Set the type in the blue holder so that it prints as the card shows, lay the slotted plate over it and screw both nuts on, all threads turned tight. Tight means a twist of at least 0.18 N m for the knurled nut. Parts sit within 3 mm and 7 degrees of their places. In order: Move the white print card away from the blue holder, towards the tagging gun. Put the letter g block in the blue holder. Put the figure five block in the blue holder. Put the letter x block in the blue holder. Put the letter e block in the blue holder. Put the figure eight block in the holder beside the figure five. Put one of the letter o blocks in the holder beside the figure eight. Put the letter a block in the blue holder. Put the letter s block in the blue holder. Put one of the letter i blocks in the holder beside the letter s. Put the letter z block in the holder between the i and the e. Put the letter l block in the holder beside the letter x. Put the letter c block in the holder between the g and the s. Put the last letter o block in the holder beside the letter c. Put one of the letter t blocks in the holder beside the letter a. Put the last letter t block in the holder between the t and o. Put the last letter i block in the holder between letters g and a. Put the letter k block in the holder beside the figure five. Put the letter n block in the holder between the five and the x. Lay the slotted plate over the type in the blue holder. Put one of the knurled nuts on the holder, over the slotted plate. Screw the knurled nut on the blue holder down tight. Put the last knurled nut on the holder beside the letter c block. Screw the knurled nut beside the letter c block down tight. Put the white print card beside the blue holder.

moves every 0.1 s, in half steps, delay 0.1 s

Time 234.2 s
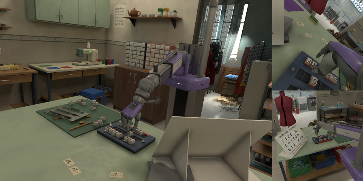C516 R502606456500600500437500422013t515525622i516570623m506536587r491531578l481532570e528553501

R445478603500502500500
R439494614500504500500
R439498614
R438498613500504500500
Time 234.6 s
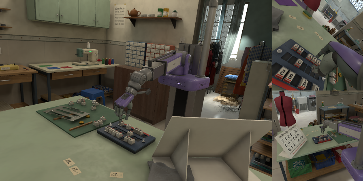C516 R491603477500600500436500423013t515525622i516570623m506536587r491531578l481532570e520549520

R436498614
R438498615501504501500
R438498615503504500500
R438498615501504499500
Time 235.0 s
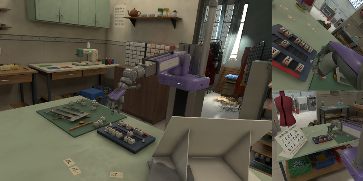C516 R478603500500600499434499425013t515525622i516570623m506536587r491531578l481532570e511549540

R438500613
R438500613501504501500
R439498614501504501500
R439498614501504501500
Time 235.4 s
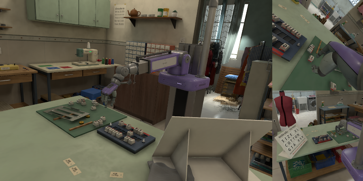C516 R465603524500600499432500426013t515525622i516570623m506536587r491531578l481532570e501549560

R438498613
R439500611500504500500
R438500613
R439500614503504500500
